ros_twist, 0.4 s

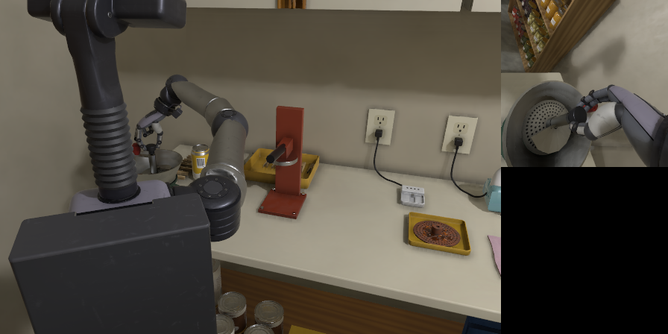R 610 -73 187, 0 0 -100, 17 99 0, 24, tips 12 20 104, 20 56 105, 6 58 105, -9 37 47. Base. Camera -572 -48 671, 86 -25 -44, -28 -96 -2

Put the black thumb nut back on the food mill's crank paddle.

twist: {linear: {x: 0.001, y: 0.003, z: 0.000}, angular: {x: -0.01, y: 0.01, z: -1.66}}
gripper: {position: 0.009}
thumb: {thumb_x: 0.000, thumb_y: 0.000, thumb_z: 0.000}
index: {index_x: 0.000, index_y: 0.000, index_z: 0.000}
middle: {middle_x: 0.000, middle_y: 0.000, middle_z: 0.000}
ring: {ring_x: 0.000, ring_y: 0.000, ring_z: 0.000}
cmd_vel: {linear: {x: 0.000, y: 0.000}, angular: {z: 0.000}}
